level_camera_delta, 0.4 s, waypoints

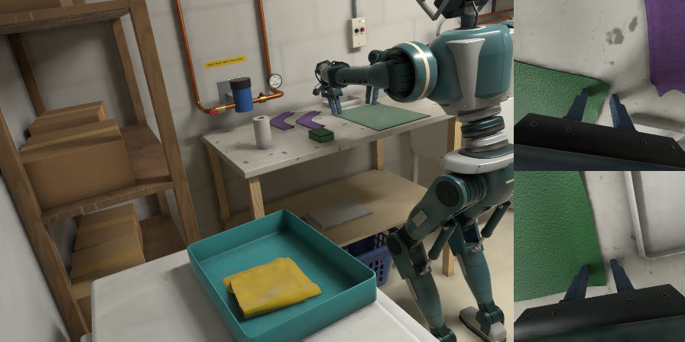R 483 495 1897, -19 98 -11, -36 3 93, 40. L 304 494 1822, 21 98 6, -38 3 92, 39. Base. Camera 1390, -5 38 92, 99 14 0

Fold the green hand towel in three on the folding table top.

R502506500501500498492 L500506498500500502492 B499500500
